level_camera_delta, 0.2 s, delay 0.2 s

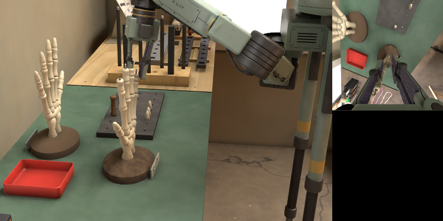R -78 439 1272, -14 98 -13, 96 16 23, 22. Base. Camera 1491, 0 40 92, 100 -1 0

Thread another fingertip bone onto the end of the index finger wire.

R506481542504499501500 B500500500
